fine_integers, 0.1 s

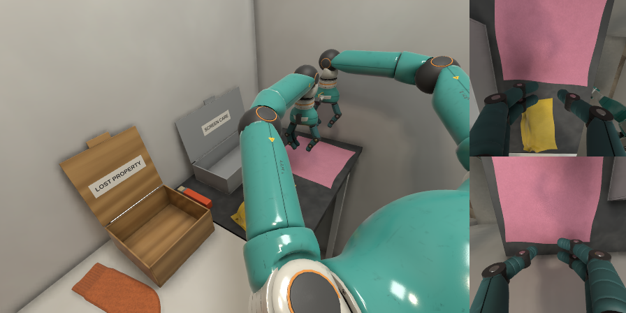R 636 -298 916, -1 -1 -100, 89 47 -1, 30, tips 0 -24 146, 12 23 147, -12 22 147. L 549 -129 918, -1 0 -100, -89 -46 1, 29, tips 0 24 145, 12 -23 147, -12 -22 146. Base. Camera -17 327 1392, 77 -28 -57, -41 -91 -11
63635,-29774,91607,-16222,-26846,192,2994,0,-2435,14563,1152,2294,14687,-1151,2243,14680,54902,-12861,91753,26756,-16305,-138,2917,0,2376,14540,1151,-2257,14667,-1152,-2244,14639,0,0,0

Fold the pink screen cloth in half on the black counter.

64667,-30091,86874,-16340,-26495,1304,3429,0,-2642,14561,1151,2517,14685,-1152,2462,14675,56042,-12606,87102,26187,-16255,-991,3292,0,2578,14534,1152,-2488,14663,-1151,-2468,14637,9,3,0
